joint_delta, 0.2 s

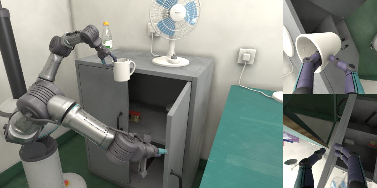R joints 153 37 -24 82 -126 45 -43, 431 -379 289, 77 35 -53, -60 69 -40, 16, tips 0 -14 96, 8 13 97, -8 13 97. L joints 154 14 65 76 -60 -86 62, 364 70 455, 55 9 -83, -82 -14 -55, 0, tips 0 2 91, 8 -8 96, -8 -8 95. Torso joints 22. Camera 231 -818 677, 27 88 -38, 96 -29 0

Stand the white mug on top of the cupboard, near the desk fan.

R500500500500500500500501t500500500i500500500m500500500 L520472507372521432406500t500483490i500526479m500524482
